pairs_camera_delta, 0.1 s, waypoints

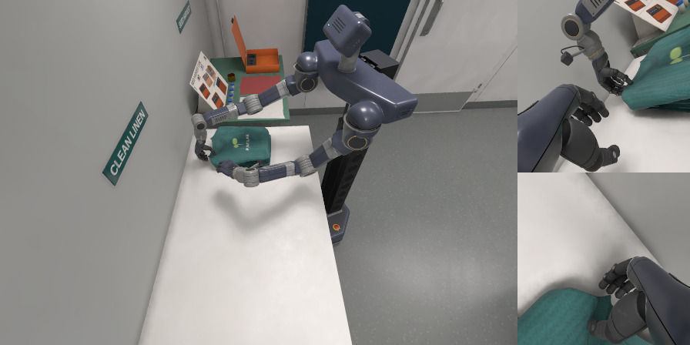R -281 -93 1344, 53 46 71, -83 46 33, 46, tips 15 17 124, 21 78 125, 4 78 125, -13 78 122, -28 80 109. L -149 -1 1164, -25 34 90, 66 74 -10, 44, tips 15 -18 124, 21 -76 125, 4 -76 125, -13 -77 122, -28 -79 109. Base. Camera 1030, -5 -62 -78

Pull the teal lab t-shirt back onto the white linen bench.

R: position x=+11 y=+0 z=-1 rotation rx=+0.0 ry=-0.1 rz=+0.0 grip=-1 thumb thumb_x=+0 thumb_y=+0 thumb_z=+0 index index_x=+0 index_y=-1 index_z=+0 middle middle_x=+0 middle_y=+0 middle_z=+0 ring ring_x=+0 ring_y=+1 ring_z=+0 little little_x=+0 little_y=+0 little_z=+0 | L: position x=+0 y=+0 z=+0 rotation rx=+0.0 ry=-0.5 rz=-0.6 grip=-1 thumb thumb_x=+0 thumb_y=+0 thumb_z=+0 index index_x=+0 index_y=+0 index_z=+0 middle middle_x=+0 middle_y=+0 middle_z=+0 ring ring_x=+0 ring_y=+0 ring_z=+0 little little_x=+0 little_y=-1 little_z=+0 | base forward=+0 left=+0 turn_left=+0.0
